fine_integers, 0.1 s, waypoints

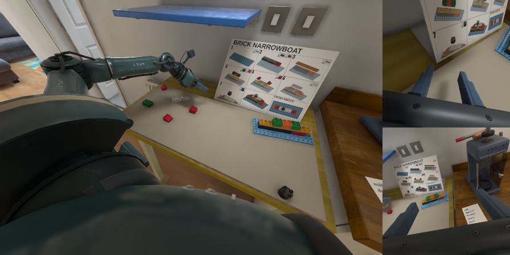R 346 -274 388, 87 33 -38, 34 -94 -5, 110. L 561 387 104, 66 -45 -60, -56 -83 0, 46. Base. Head 41 47. Camera 89 53 423, 51 45 -73, 66 -75 0
34633,-27362,38760,-23995,-3746,-16012,11000,56112,38683,10403,24865,-7553,12429,4599,0,0,0,7186,8181

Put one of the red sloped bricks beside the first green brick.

34633,-27372,38752,-23999,-3742,-16020,11000,55297,43922,10402,25330,-6738,12662,4599,47,-21,-7,7162,8178
